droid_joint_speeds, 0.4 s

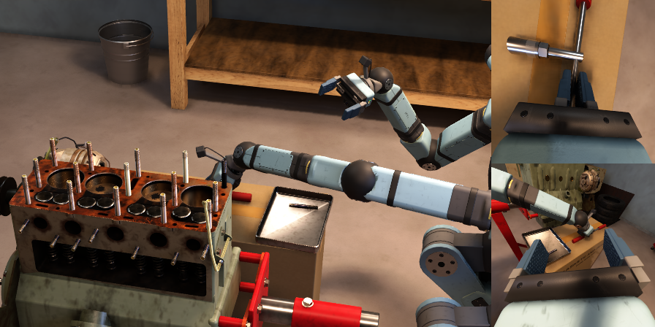R joints 32 24 -10 126 -121 60 -24, 570 -180 915, 66 75 -7, 72 -61 34, 94. L joints 92 -8 -126 34 -94 43 57, 898 -6 685, 67 0 -74, 0 -100 0, 12. Torso joints 7. Camera 440 1823 2032, 16 -82 -56, -98 -20 2

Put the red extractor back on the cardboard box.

[0.00, 0.00, 0.00, 0.00, 0.00, 0.00, 0.00, 0.00, 0.00, 0.00, 0.00, 0.00, 0.00, 0.00, 0.00, 0.62, 0.000]
